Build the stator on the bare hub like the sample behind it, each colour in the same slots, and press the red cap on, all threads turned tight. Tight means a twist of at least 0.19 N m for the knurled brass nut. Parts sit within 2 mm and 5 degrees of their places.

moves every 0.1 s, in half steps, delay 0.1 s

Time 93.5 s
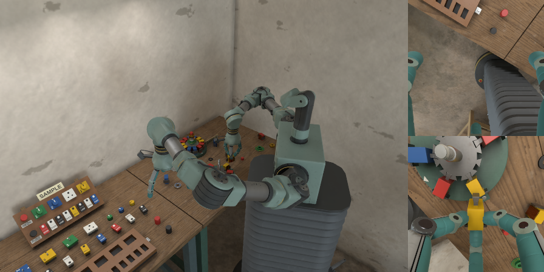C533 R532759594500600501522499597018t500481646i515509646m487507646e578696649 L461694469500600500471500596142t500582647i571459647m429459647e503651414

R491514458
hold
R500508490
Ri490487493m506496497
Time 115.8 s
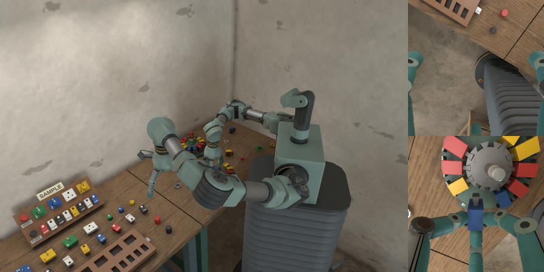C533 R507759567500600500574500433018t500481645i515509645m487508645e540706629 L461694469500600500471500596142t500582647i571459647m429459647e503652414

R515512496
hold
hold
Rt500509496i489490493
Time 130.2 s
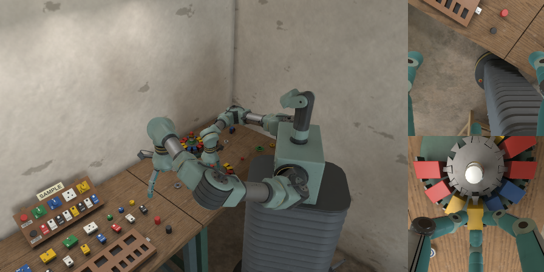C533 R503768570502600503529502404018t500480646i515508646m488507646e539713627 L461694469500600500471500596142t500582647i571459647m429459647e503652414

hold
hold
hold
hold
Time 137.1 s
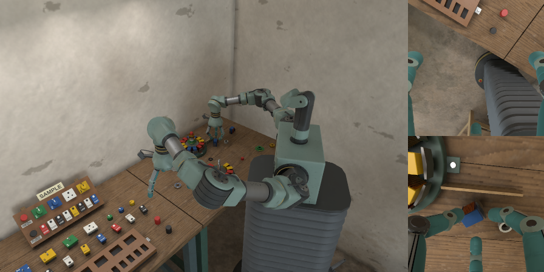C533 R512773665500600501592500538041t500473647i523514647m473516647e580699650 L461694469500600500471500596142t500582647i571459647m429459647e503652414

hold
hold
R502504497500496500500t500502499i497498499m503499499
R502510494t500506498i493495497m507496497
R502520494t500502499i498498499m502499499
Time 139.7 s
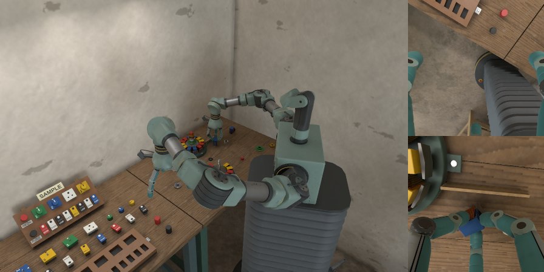C533 R512775663500600500592500539018t500481646i512507645m485510646e580700649 L461694469500600500471500596142t500582647i571459647m429459647e503652414

R497438350500472500500t500511495i491495495m512489493
R496446332500470500500e484478498
R496454322500468500500i491495496
R496460322500468500500
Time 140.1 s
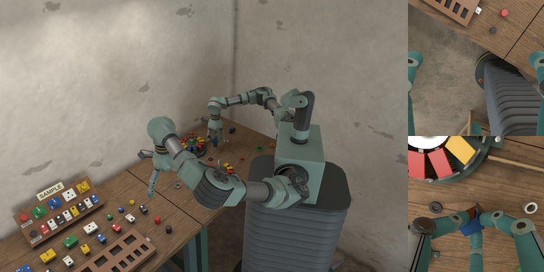C533 R511766644500600500587500550018t500481646i512507645m484509646e581696650 L461694469500600500471500596142t500582647i571459647m429459647e503652414

R498466326500468500500
R497472340498470499500
R498476356497472500500
R500486380497476500500
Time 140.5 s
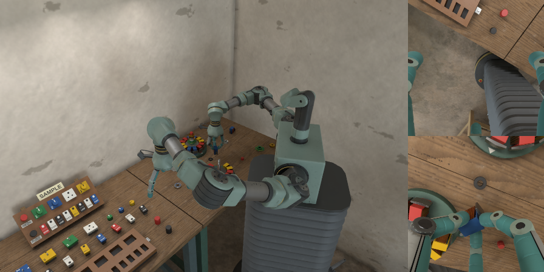C533 R510760617500600501577499564018t500481646i512507645m484509646e573694648 L461694469500600500471500596142t500582647i571459647m429459647e503652414

R500494403499482502500m511488492
R500506433500488500500
R501512458
R500512480498496499500
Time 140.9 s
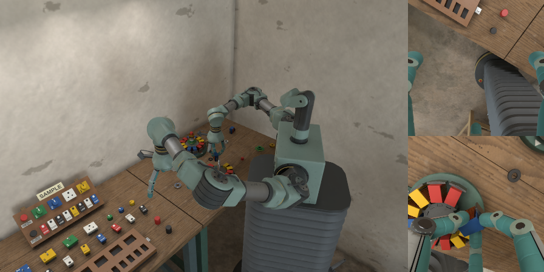C533 R510759601500600500569500572018t500481646i511507645m484509646e565695645 L461694469500600500471500596142t500582647i571459647m429459647e503652414

R502508491
Ri493495496
hold
hold
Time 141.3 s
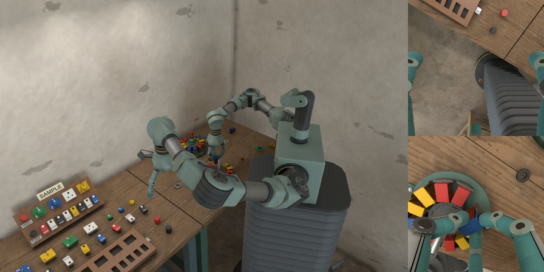C533 R510761598500600500568500573018t500481646i511507645m484509646e563696644 L461694469500600500471500596142t500582647i571459647m429459647e503652414

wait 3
R502498501i494496496
hold
hold
R503496500
Rt499511495i494496497
hold
hold
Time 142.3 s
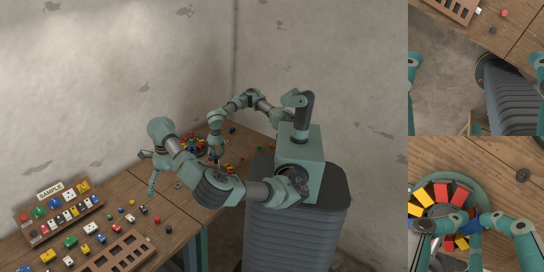C533 R510762599500600500568500573018t500481646i512507645m484509646e563696645 L461694469500600500471500596142t500582647i571459647m429459647e503652414

R499502502497496500500
R498508506496494499500t499511495i495496498
R498520506496494499500
R500526503
R500526500
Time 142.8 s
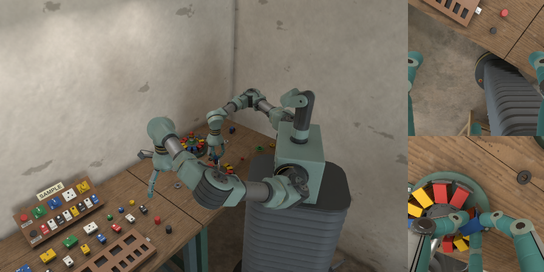C533 R509763599500600498567501575018t500481646i512507646m484509646e564696645 L461694469500600500471500596142t500582647i571459647m429459647e503652414

R501520498
hold
hold
hold
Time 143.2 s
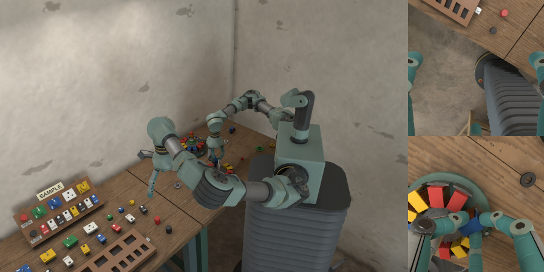C533 R509767599501600498566501575018t500481646i512507646m484509646e563698645 L461694469500600500471500596142t500582647i571459647m429459647e503652414

hold
R503498500499500502500
R503500500498502503500
R503504500496506505500t499511495i496496498m511488493
R501508498496506505500
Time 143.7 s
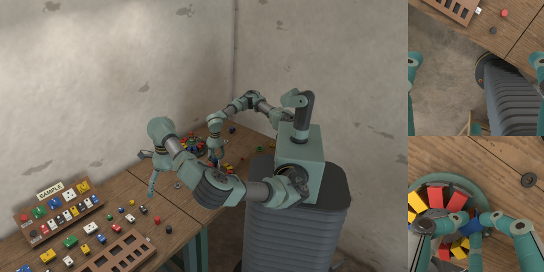C533 R509767599500600497566502575018t500481646i512507646m484509646e564699645 L461694469500600500471500596142t500582647i571459647m429459647e503652414

R501510498
R501512498t499512495i496497498m512487492
R501512498
hold
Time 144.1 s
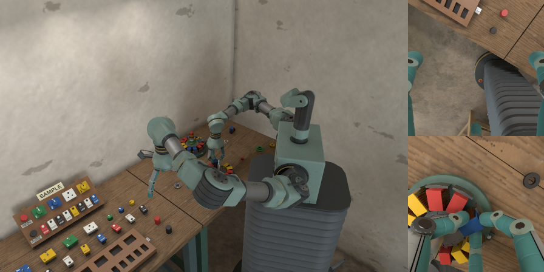C533 R509769599498600496568505573018t500481646i512507646m484509646e565700645 L461694469500600500471500596142t500582647i571459647m429459647e503652414

R501496498
hold
hold
R503496500
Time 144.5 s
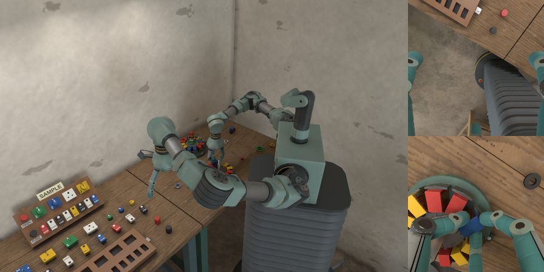C533 R509769599498600495568505573018t500481646i513507646m484509646e565700645 L461694469500600500471500596142t500582647i571459647m429459647e503652414

Rt499511495m511488493
hold
hold
R503492500
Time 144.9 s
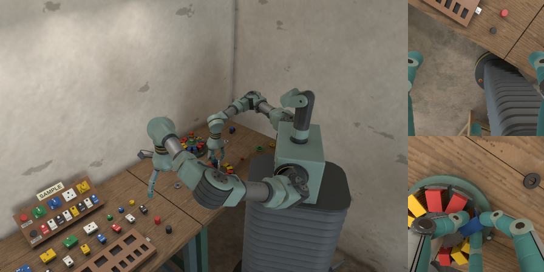C533 R509769599498600496568505573018t500481646i513507646m484509646e565700645 L461694469500600500471500596142t500582647i571459647m429459647e503652414

R503486500
R501482498
R501482498
R501486498
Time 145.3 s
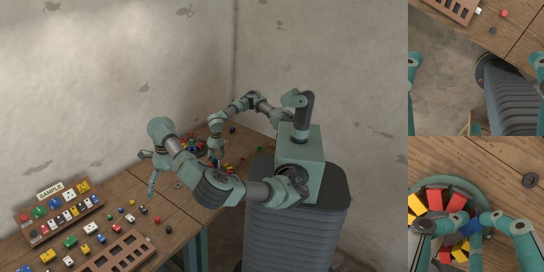C533 R509768600498600496568505573018t500481646i512507646m484509646e565700645 L461694469500600500471500596142t500582647i571459647m429459647e503652414

hold
hold
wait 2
R503498500503500500500
R503504500507500500500
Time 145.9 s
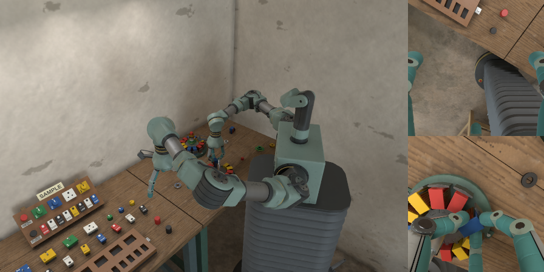C533 R509767599498600496568505573018t500481646i512507646m484509646e565699645 L461694469500600500471500596142t500582647i571459647m429459647e503652414

R503508500
R501512498
R501512498
R502512497502500501500
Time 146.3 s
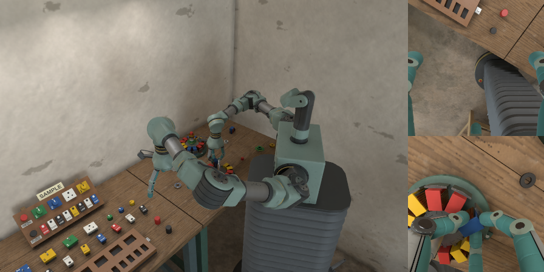C533 R509768600498600498568502573018t500481646i512507646m484509646e564699645 L461694469500600500471500596142t500582647i571459647m429459647e503652414

R502508497
hold
hold
Rt499512494i495497497
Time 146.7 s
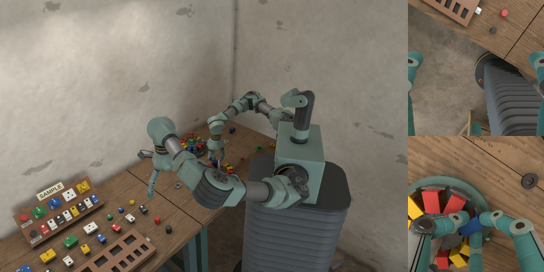C533 R509770600498600499568502573018t500481646i513507646m484509646e564700645 L461694469500600500471500596142t500582647i571459647m429459647e503652414

hold
hold
Rt499507497i497498499m507492496
Rt500502499i499500500m502498499
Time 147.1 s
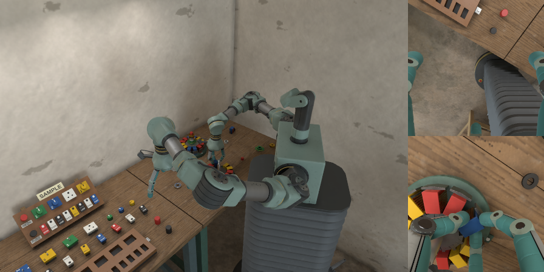C533 R509770599498600499568502573018t500482646i512507646m484509646e564700645 L461694469500600500471500596142t500582647i571459647m429459647e503652414

R501492498t500499500i501500500m499500500
R503486500
R505470504500502500500t500499500i502501500m499500500
R508458516500504500500t500496500i505503500m497501500
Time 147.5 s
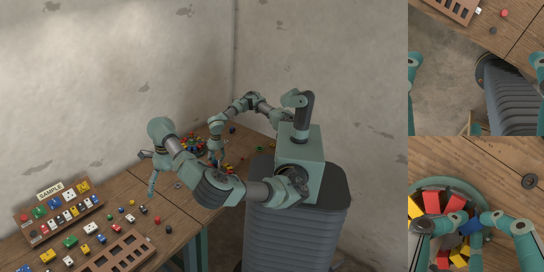C533 R509770599498600499568502573021t500480646i513507646m483510647e564700645 L461694469500600500471500596142t500582647i571459647m429459647e503652414

R519454552500514500500t500494500i509506500m494504500
R533458592500524500500t500495500
R545470634500534500500i506504501
R555482661500540497500
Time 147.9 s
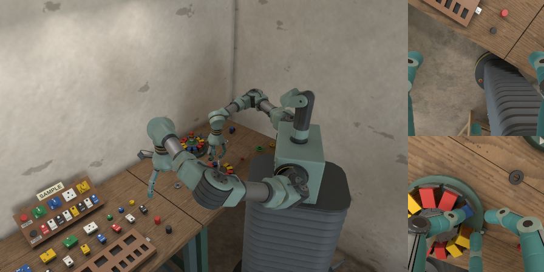C533 R511764605497600499572502570033t500475646i520511646m478512646e569697647 L461694469500600500471500596142t500582647i571459647m429459647e503652414

R560492677500544497500t500499500
R561498683500546497500
R562502684501546498500
R564506682501546498500
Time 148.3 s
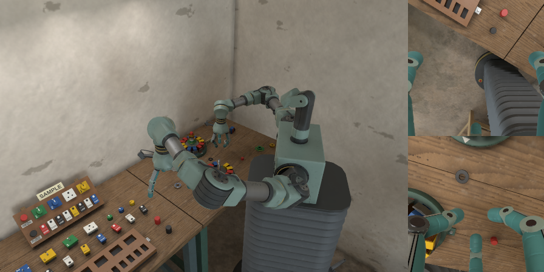C533 R519762631498600499585502552038t500473646i523513647m477513646e587696651 L461694469500600500471500596142t500582647i571459647m429459647e503652414

R564506682501546498500
R564508682501546498500
R562510681501546498500
R560510677503544500500
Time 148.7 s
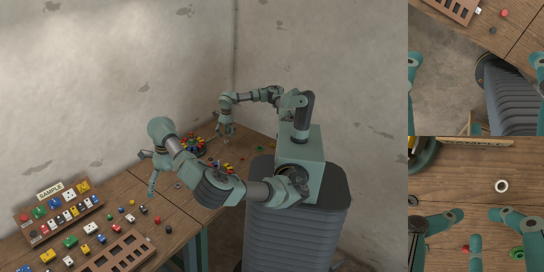C533 R528763659499600499595501530038t500473646i523513647m477513646e598696651 L461694469500600500471500596142t500582647i571459647m429459647e503652414

R557510665503542500500
R551510648503538500500
R544512625503532500500
R536512602503526500500
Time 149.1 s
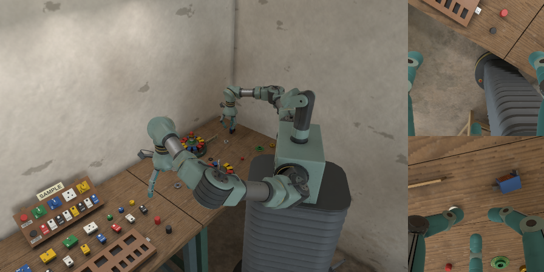C533 R536766685500600499600501508038t500473646i523513647m477513646e598697651 L461694469500600500471500596142t500582647i571459647m429459647e503652414

R526516572503518500500
R518516546503512500500
R510512523
hold
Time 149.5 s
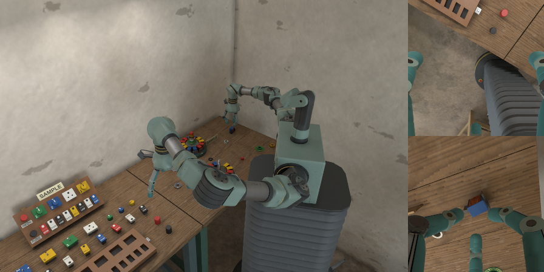C533 R541768699500600500600500496038t500473646i523513647m477513646e592698651 L461694469500600500471500596142t500582647i571459647m429459647e503652414

hold
hold
R501496498
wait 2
R502506497500502500500t500502500i498499500m502499500e491498498
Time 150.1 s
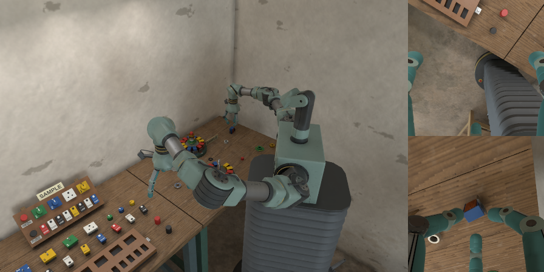C533 R541770701500600500600500495038t500473646i523513647m477513646e591699651 L461694469500600500471500596142t500582647i571459647m429459647e503652414

R504518498500504500500t500503499i495497498m504498498
R504532498t500502500i498499500m502499500
R504542498t500502500i496498499m504498499
R502540497t500500501i501501501m499500501
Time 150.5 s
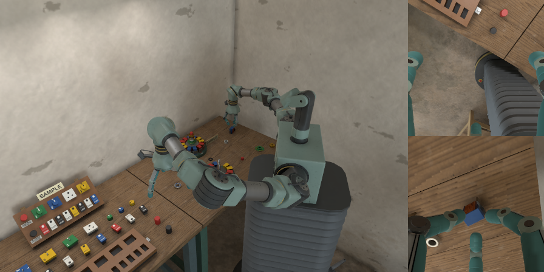C533 R541773701500600500600500493032t500475646i520511646m479512646e590699651 L461694469500600500471500596142t500582647i571459647m429459647e503652414

R502530497
R501516498
R501506496499498502500t500504500i496498500m503499500
R502500497500496500500t500505500m504498500
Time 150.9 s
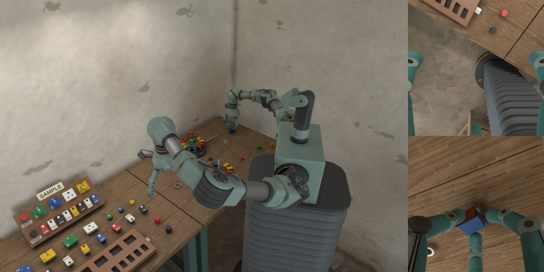C533 R542778701500600500600500493032t500476647i521512647m479512646e589701651 L461694469500600500471500596142t500582647i571459647m429459647e503652414

R502496497500494500500t500505500i495497500m504498500
Rt500505500i495497500m504498500
Rt500503500i495497500m499500500
Rt500500499i495497500m499500500
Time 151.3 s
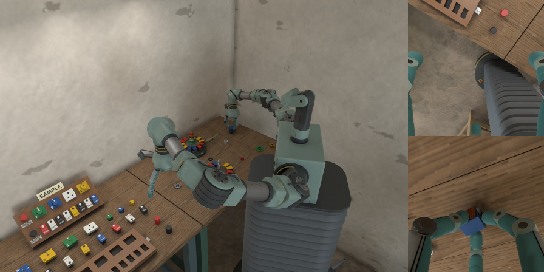C533 R542778701500600500600500496022t500481647i515509647m482511647e589701651 L461694469500600500471500596142t500582647i571459647m429459647e503652414

Rt500503499i498499499m503498499
Rt500507497i494497496m510494496
Rt500510496i492495495m513493494
hold
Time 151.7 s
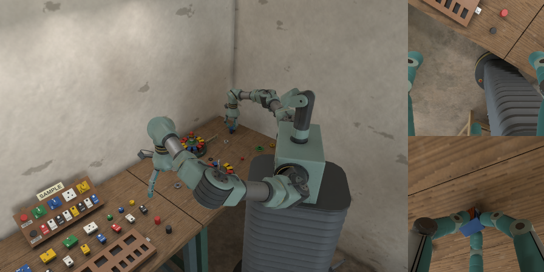C533 R542778701500600500600500496019t500482647i512507646m483511647e589701651 L461694469500600500471500596142t500582647i571459647m429459647e503652414

Rm510492495
Ri492496496
Rm509491495
R501496496t500509496
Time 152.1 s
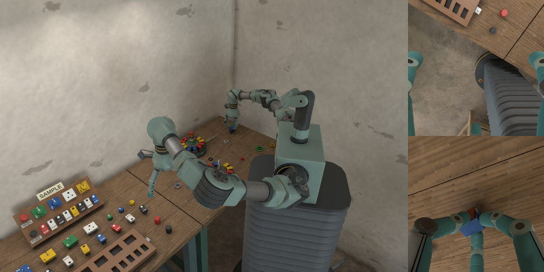C533 R542778701500600500600500496017t500483646i512507646m484511646e589701651 L461694469500600500471500596142t500582647i571459647m429459647e503652414

R501494496i492495495m510490494
hold
Ri491495495m511490494
Rt500510496
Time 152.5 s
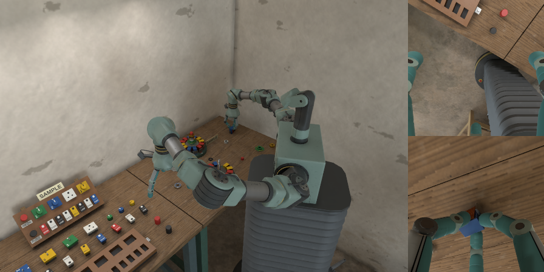C533 R542778701500600500600500496017t500483646i511507645m484510646e589701651 L461694469500600500471500596142t500582647i571459647m429459647e503652414

hold
Rm512490493
hold
R502486494t500511495i491495495m512489493
R500470490
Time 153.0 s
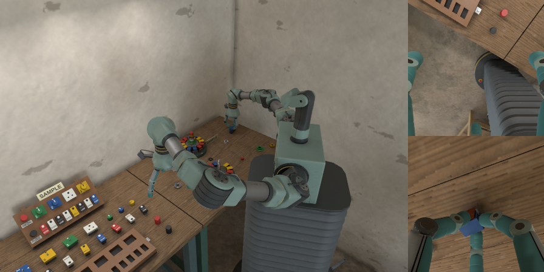C533 R542778701500600500600500496017t500483647i511507645m484510646e589701651 L461694469500600500471500596142t500582647i571459647m429459647e503652414

R495454466500498500500m513488492
R486442432500494500500
R477440390500490500500
R469444354500486500500
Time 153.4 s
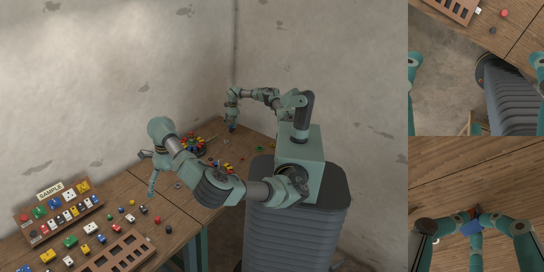C533 R540772696500600500600500497017t500483647i511507645m484510646e593699651 L461694469500600500471500596142t500582647i571459647m429459647e503652414

R463452330500484500500
R460460316500482500500
R458466312499482502500
R458468309499482502500
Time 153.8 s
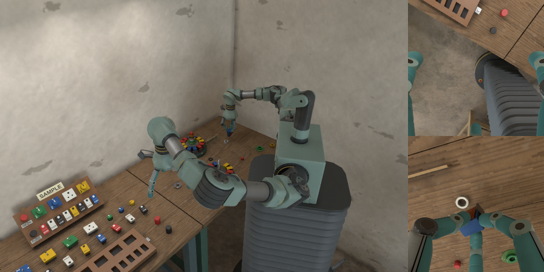C533 R534765671500600501600500506017t500483647i511507645m483510646e601696651 L461694469500600500471500596142t500582647i571459647m429459647e503652414

R458470309497482500500
R459472307498482499500e443496502
R460474310498482499500e426498499
R460476310500482500500t499512494i492495496m513488492e408496496
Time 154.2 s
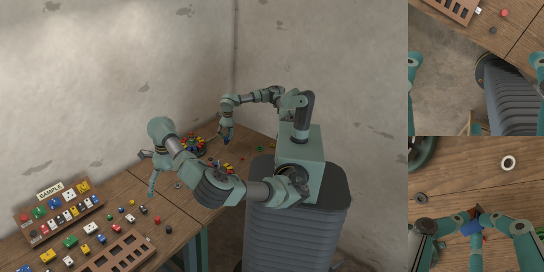C533 R528761642500600500599500515017t500483647i511507645m483510646e599696651 L461694469500600500471500596142t500582647i571459647m429459647e503652414

R461478318499482502500e393498490
R466482332500484500500
R470488353498486499500
R475494376498488499500
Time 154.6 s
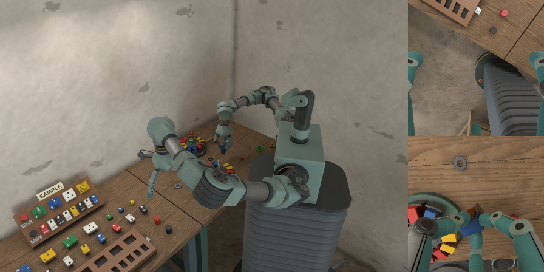C533 R522759615500600501597500524017t500483646i511507645m483510646e585695651 L461694469500600500471500596142t500582647i571459647m429459647e503652414

R481502406
R488510436499494502500
R493514462
hold
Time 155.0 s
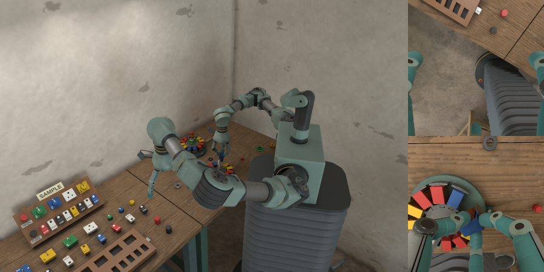C533 R518759601500600500596500528017t500483646i511507645m483510646e572696648 L461694469500600500471500596142t500582647i571459647m429459647e503652414

Rt499511495i493495496m512487492
R502500497
hold
hold
hold
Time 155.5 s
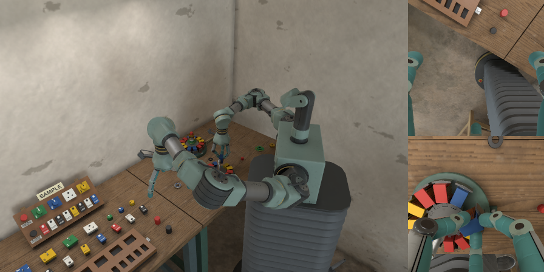C533 R518761599500600500596500529017t500483646i511507645m483510646e570697647 L461694469500600500471500596142t500582647i571459647m429459647e503652414

Rt499512495i494496497m513488492
R502498501
hold
hold
hold
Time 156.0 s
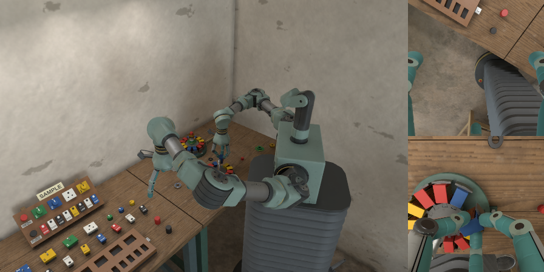C533 R518761600500600500596500529017t500483647i511507646m483510646e570697647 L461694469500600500471500596142t500582647i571459647m429459647e503652414

R502504501496498502500
R500510503492496504500
R500520503
R502526501494496501500
R502526501
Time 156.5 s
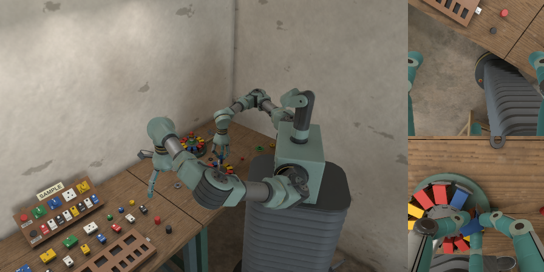C533 R518763600498600497595502530017t500483647i511507646m483510646e572698648 L461694469500600500471500596142t500582647i571459647m429459647e503652414

R500520500t499512494i495496497
R501512498
hold
hold
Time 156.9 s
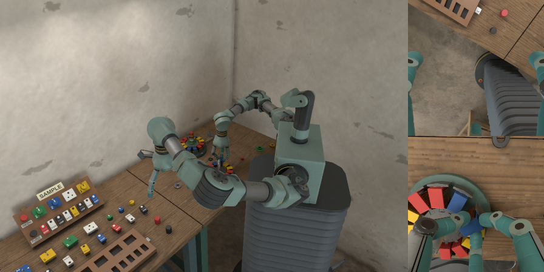C533 R518767600499600496595502531017t500483647i511507646m483510646e572700648 L461694469500600500471500596142t500582647i571459647m429459647e503652414

hold
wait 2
R501500498
R501504498499502502500
R501508498
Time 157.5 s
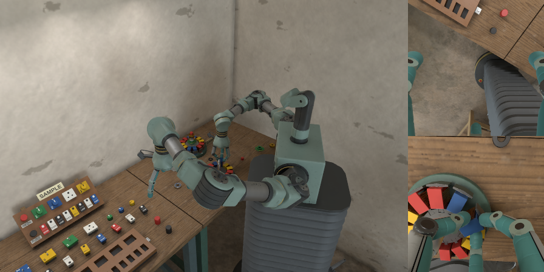C533 R518767600499600496595502531017t500483646i511507646m483510646e572701648 L461694469500600500471500596142t500582647i571459647m429459647e503652414

R502510497
R502512497
R502510497t499512495i496496498m513487492
hold
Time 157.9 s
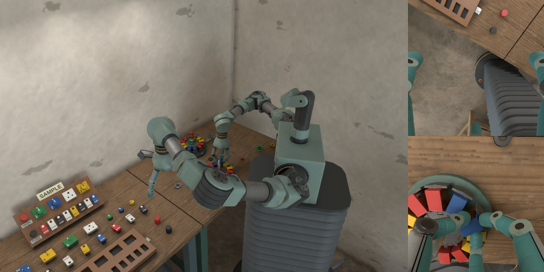C533 R518769600498600496595503530017t500483646i511507646m483510646e573702648 L461694469500600500471500596142t500582647i571459647m429459647e503652414

hold
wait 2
Rt499506497i498498499m506493496
Rt500500499i499500500m501500500
R503492500t500499500i501501500m499501500
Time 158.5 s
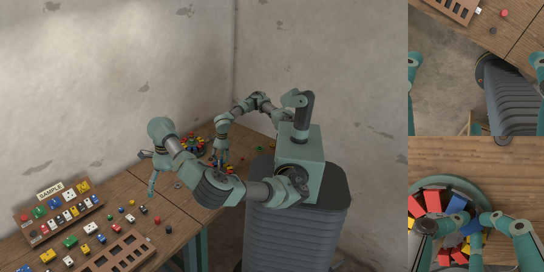C533 R518770600498600496595503530018t500482647i512507646m483510646e572702647 L461694469500600500471500596142t500582647i571459647m429459647e503652414

R501486498
R501472498t500499500i502501500m499500500
R493462500t500492500i510505500m493503500
R462458504503500500500t500488500i514508500m490505500
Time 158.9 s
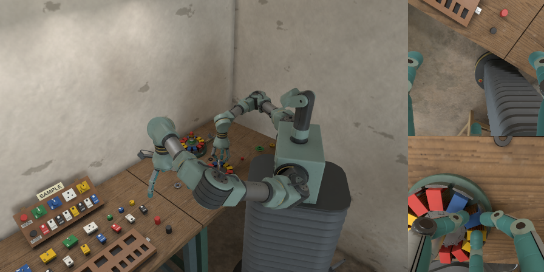C533 R518768600498600496595503530022t500480647i513508646m482511647e572701648 L461694469500600500471500596142t500582647i571459647m429459647e503652414

R423464510m492504500
R378480516
R349498522504500498500
R330512523
